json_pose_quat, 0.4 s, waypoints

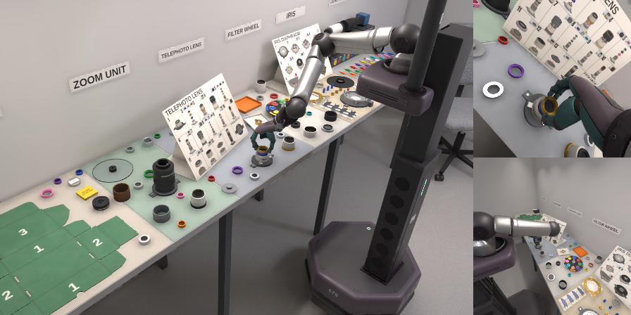R 394 363 66, 1 -1 -100, 94 33 0, 40, tips 16 18 124, 24 73 125, 6 74 126, -11 43 56, -22 41 51. Base. Camera -535 1549 1056, 55 -61 -57, -73 -69 3
{"arm": {"position": [0.394, 0.363, 0.066], "rotation": [0.005, 0.580, 0.815, -0.002], "gripper": 0.040, "thumb": [0.016, 0.018, 0.124], "index": [0.024, 0.073, 0.125], "middle": [0.006, 0.074, 0.126], "ring": [-0.011, 0.043, 0.056], "little": [-0.022, 0.041, 0.051]}, "base": [0.000, 0.000, 0.000]}

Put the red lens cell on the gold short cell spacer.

{"arm": {"position": [0.415, 0.332, 0.092], "rotation": [0.005, 0.607, 0.795, -0.003], "gripper": 0.056, "thumb": [0.016, 0.011, 0.124], "index": [0.024, 0.082, 0.125], "middle": [0.006, 0.082, 0.126], "ring": [-0.010, 0.041, 0.062], "little": [-0.022, 0.040, 0.055]}}
